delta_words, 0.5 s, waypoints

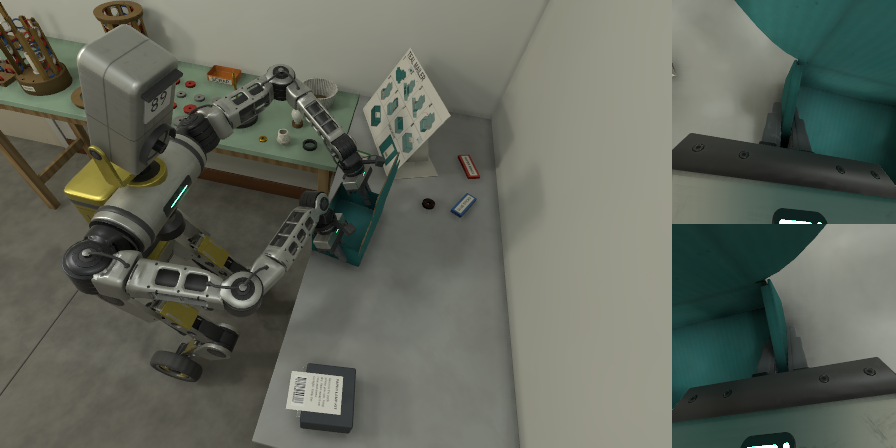R 84 880 572, 44 88 -17, -38 1 -93, 10. L 168 866 780, 47 87 -18, -38 1 -93, 9. Base. Camera 907, 6 79 61, 100 -7 0

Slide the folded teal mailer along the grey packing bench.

R right 2 down 9 near 2 tipnear 1 tipright 2 open 18 L down 1 tipaway 0 close 3 B500500500
